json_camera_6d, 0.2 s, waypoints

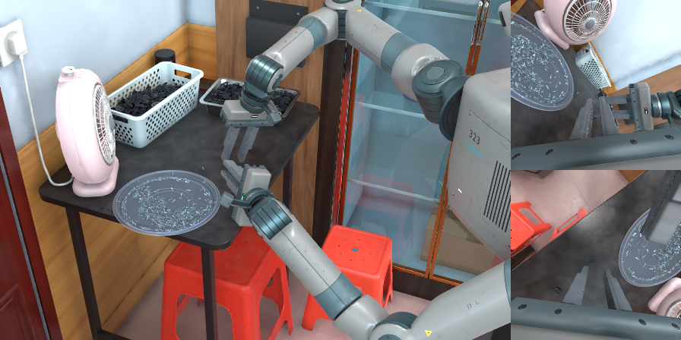R -55 -35 1680, -29 72 63, -88 5 -47, 34. L -63 -2 1555, -38 -41 83, 23 -91 -34, 15. Camera 993, 0 -82 -57
{"right": {"position": [-0.055, -0.035, 1.680], "rotation": [0.372, 0.691, -0.619, -0.881, 0.053, -0.471], "gripper": 0.034}, "left": {"position": [-0.063, -0.002, 1.555], "rotation": [-0.893, -0.063, -0.445, 0.234, -0.911, -0.341], "gripper": 0.015}}

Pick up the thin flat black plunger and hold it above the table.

{"right": {"position": [-0.056, -0.034, 1.680], "rotation": [0.378, 0.687, -0.620, -0.880, 0.059, -0.470], "gripper": 0.034}, "left": {"position": [-0.063, -0.002, 1.556], "rotation": [-0.894, -0.062, -0.444, 0.233, -0.911, -0.341], "gripper": 0.015}}
